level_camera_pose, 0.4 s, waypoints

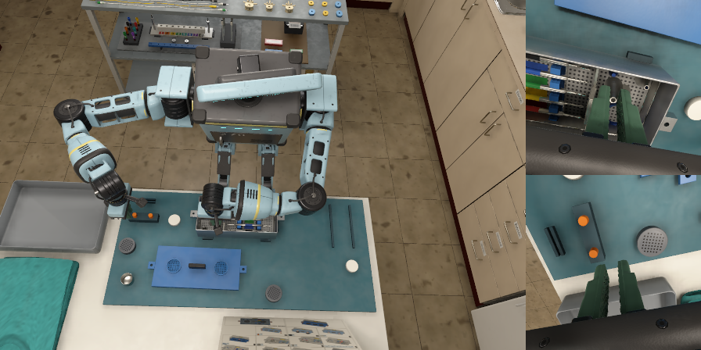R -401 1192 492, 0 100 -1, -2 -1 -100, 12. L -100 1249 487, -1 100 -1, -100 -1 2, 10. Base. Camera 1358, 5 88 48, 100 -5 0
R400798373500600499498499400012 L475812372499600499400499502010 B500500500

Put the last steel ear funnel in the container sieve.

L475819371499600500400499502002
